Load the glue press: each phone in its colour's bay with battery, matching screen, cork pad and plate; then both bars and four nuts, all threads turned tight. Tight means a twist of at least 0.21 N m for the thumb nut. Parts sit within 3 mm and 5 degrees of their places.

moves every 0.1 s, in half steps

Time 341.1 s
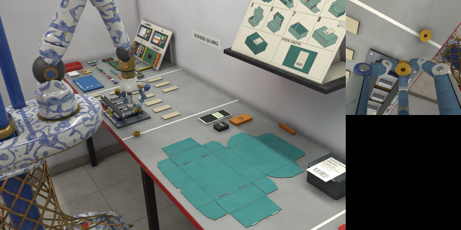C528 R444678609500600501411501455024t500480645i517511646m482510646e422540585

B482527500
B486523500
B490518500
B493512500
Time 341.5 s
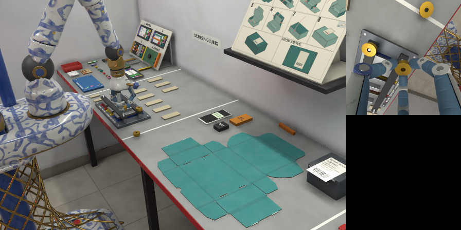C528 R433678615500600501411501455024t500480645i517511646m482510646e411540591

hold
hold
hold
hold
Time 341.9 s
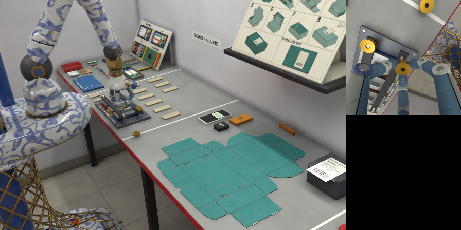C528 R432678616500600501411501455024t500480645i517511646m482510646e410540591

hold
Rm507498498
hold
hold
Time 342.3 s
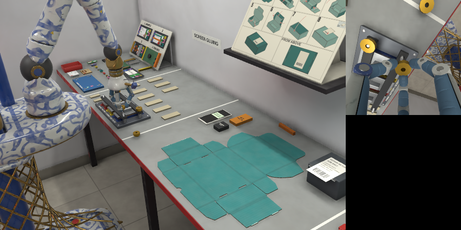C528 R432678616500600501411501455025t500480645i518511646m483510646e410540591

R501506502
R502512506
R502516506498502501500t500505499i494497497m507496497
R501516502e517512507
